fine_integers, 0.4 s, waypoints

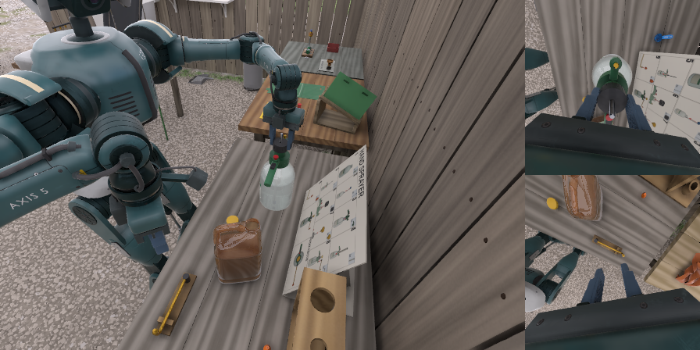R 360 -333 338, -1 0 -100, 64 -77 -1, 31. L 497 118 263, 1 1 -100, 98 -19 0, 46. Base. Camera 594 -553 746, -16 72 -68, 97 25 3
36015,-33296,33825,-29474,-10691,116,3092,49666,11841,26295,-24246,-19970,-119,4572,0,0,0

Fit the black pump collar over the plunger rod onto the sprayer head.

36059,-33333,33821,-29471,-10690,120,3092,49724,11606,26032,-30012,-9346,161,3596,9,3,0
